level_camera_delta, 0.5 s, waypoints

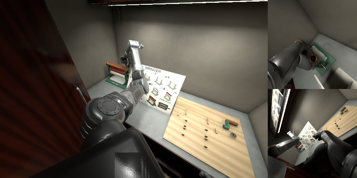R 196 409 -10, -68 -6 73, 73 -3 68, 96, tips 15 -12 123, 21 106 124, 4 106 125, -13 107 122, -28 104 102. L -57 379 752, 1 100 0, 61 -1 -79, 11, tips 15 -29 124, 15 -65 126, 7 -44 68, -10 -40 60, -21 -39 55. Base. Head 63 41. Camera 590, 0 66 75, 100 0 0

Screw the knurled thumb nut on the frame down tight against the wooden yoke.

R500500500500500500500 L499500501501621501489t501485496i502515496m500500496r500499497l500499497 B500500500
